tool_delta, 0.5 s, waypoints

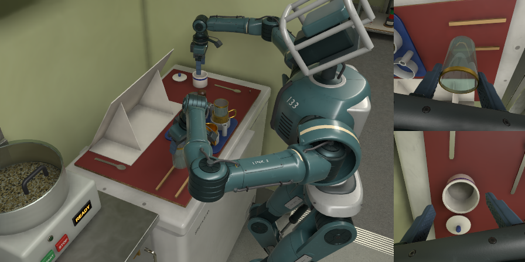R 11 902 1573, -1 100 1, -20 1 -98, 84. L -61 849 969, -25 94 23, -69 0 -72, 56. Base. Camera 1007, 0 63 78, 100 1 0

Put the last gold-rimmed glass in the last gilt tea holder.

R500500500 L458398472504499512494 B500500500
